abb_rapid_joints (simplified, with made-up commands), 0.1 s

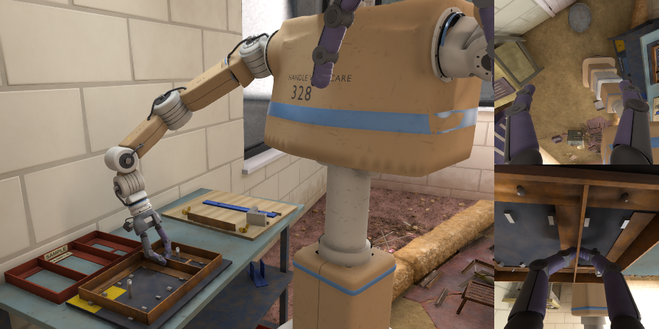R joints 48 47 -85 51 -63 18 -114, 289 -391 877, -19 39 -90, -91 -41 2, 0, tips 0 -5 145, 0 7 146. L joints 145 16 -146 70 -84 59 -151, 425 330 1387, 0 0 -100, 0 -100 0, 126, tips 0 75 146, 0 -74 147. Torso joints 713. Base. Camera 703 485 1391, -61 -75 -25, -77 64 -1
T_ROB_R: MoveAbsJ [48.4,46.9,-84.8,51.0,-63.1,17.8,-114.0], v10, fine, tool0;
T_ROB_R: g_MoveTo 0.0;
T_ROB_R: Set_thumb [0.0,-5.4,144.6];
T_ROB_R: Set_index [0.0,7.1,145.5];
T_ROB_L: MoveAbsJ [145.0,16.0,-145.9,69.5,-84.0,59.1,-150.7], v10, fine, tool0;
T_ROB_L: g_MoveTo 126.1;
T_ROB_L: Set_thumb [0.0,74.6,146.0];
T_ROB_L: Set_index [0.0,-74.1,146.5];
Set_torso [712.8];
Set_base [0.0,0.0,0.0];

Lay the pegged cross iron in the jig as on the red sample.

T_ROB_R: MoveAbsJ [48.4,46.7,-85.0,50.5,-62.9,17.9,-114.1], v20, fine, tool0;
T_ROB_R: Set_thumb [0.0,-6.4,144.6];
T_ROB_R: Set_index [0.0,6.1,145.5];
T_ROB_L: MoveAbsJ [145.0,15.9,-146.0,69.4,-84.0,59.2,-150.8], v10, fine, tool0;
Set_base [0.1,0.1,0.0];
